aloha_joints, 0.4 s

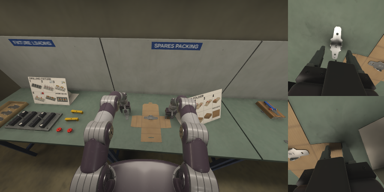R joints 7 70 11 60 7 41 -13, 567 -236 875, -1 8 -100, 0 -100 -8, 40. L joints -1 64 16 54 -1 42 6, 606 184 921, 8 1 -100, 9 -100 0, 71. Torso joints 817. Base. Camera 26 0 1696, 72 1 -70, 1 -100 0
[-0.011, 1.110, 0.278, 0.934, -0.010, 0.740, 0.111, 0.75, 0.129, 1.217, 0.195, 1.039, 0.126, 0.709, -0.222, 0.42, 0.817, 0.000, 0.000, 0.000]

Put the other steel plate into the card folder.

[-0.014, 1.246, 0.256, 0.837, -0.021, 0.720, 0.203, 0.75, 0.130, 1.216, 0.196, 1.040, 0.126, 0.709, -0.222, 0.42, 0.817, 0.000, 0.000, 0.000]
